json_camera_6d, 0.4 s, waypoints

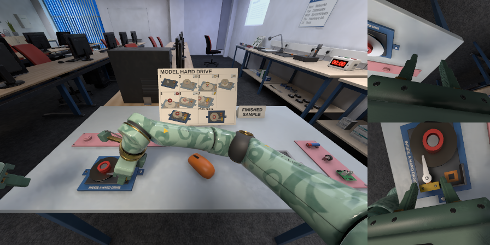R -201 171 416, -43 72 55, 0 -61 79, 49. L -436 153 303, -23 51 83, -96 3 -29, 48. Base. Camera 429, 0 -79 -61
{"right": {"position": [-0.201, 0.171, 0.416], "rotation": [-0.903, -0.339, -0.264, -0.004, -0.608, 0.794], "gripper": 0.049}, "left": {"position": [-0.436, 0.153, 0.303], "rotation": [0.167, 0.860, -0.483, -0.958, 0.026, -0.285], "gripper": 0.048}, "base": [0.000, 0.000, 0.000]}

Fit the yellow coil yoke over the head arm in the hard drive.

{"right": {"position": [-0.201, 0.151, 0.400], "rotation": [-0.902, -0.345, -0.257, 0.005, -0.605, 0.796], "gripper": 0.049}, "left": {"position": [-0.436, 0.153, 0.303], "rotation": [0.171, 0.859, -0.483, -0.958, 0.030, -0.285], "gripper": 0.048}, "base": [0.000, 0.000, 0.001]}
